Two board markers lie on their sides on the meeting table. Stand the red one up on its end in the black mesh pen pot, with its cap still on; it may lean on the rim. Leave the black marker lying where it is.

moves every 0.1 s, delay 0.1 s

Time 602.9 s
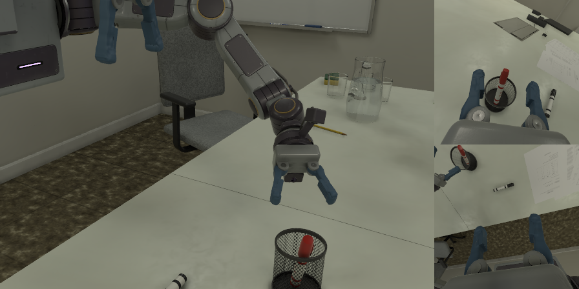C523 R474528382500600500449500414072e411467372 L534584398503540408400500497072e497522475

L499472517
L499485509
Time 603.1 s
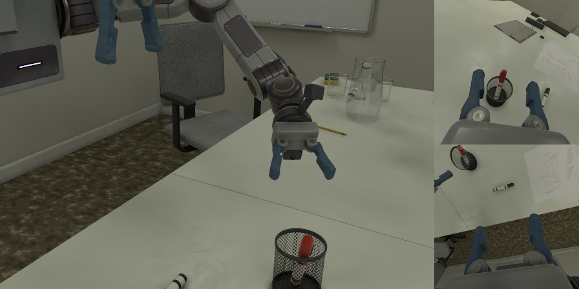C523 R474528382500600500449500414072e411467372 L534576403503540408400500497072e496515480

hold
hold
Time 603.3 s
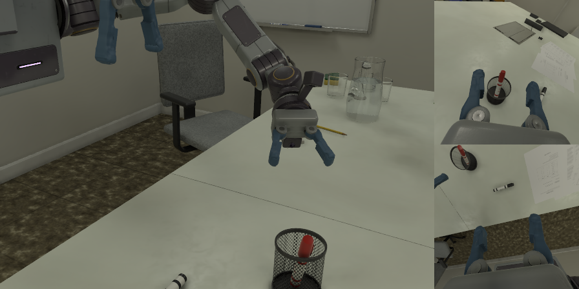C523 R474528382500600500449500414072e411467372 L534573405502540408400500497072e495512482

hold
hold
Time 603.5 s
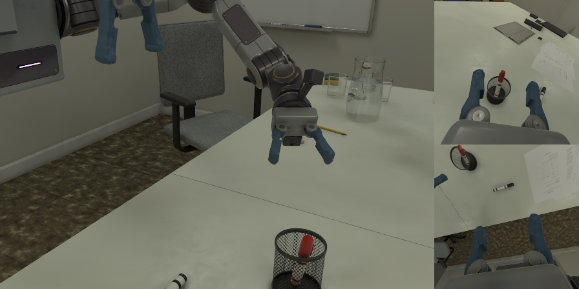C523 R474528382500600500449500414072e411467372 L534572405502540408400500498072e495512482

hold
hold
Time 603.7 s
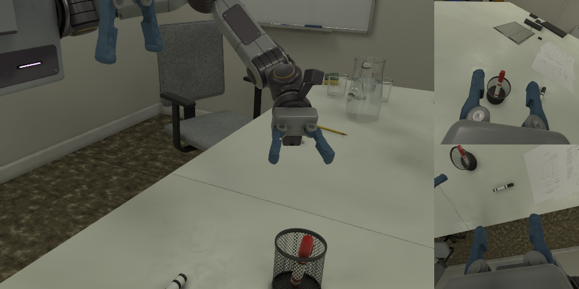C523 R474528382500600500449500414072e411467372 L534572405502540408400500498072e495512482

hold
hold
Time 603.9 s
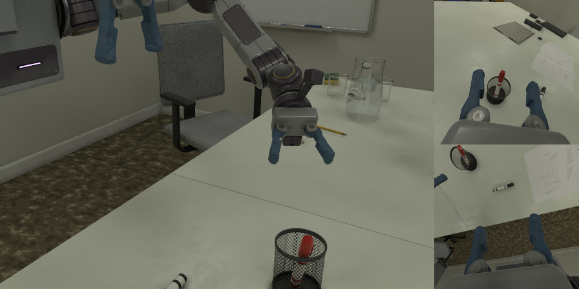C523 R474528382500600500449500414072e411467372 L534572405502540408400500498072e495512482

hold
hold
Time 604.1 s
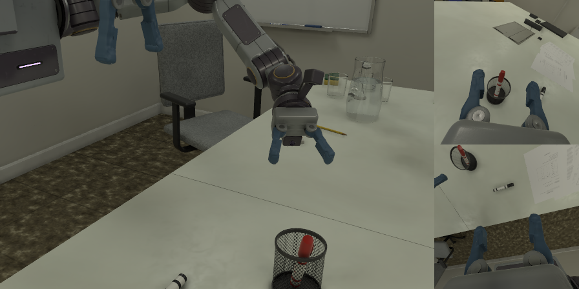C523 R474528382500600500449500414072e411467372 L534572405502540408400500498072e495512482

done
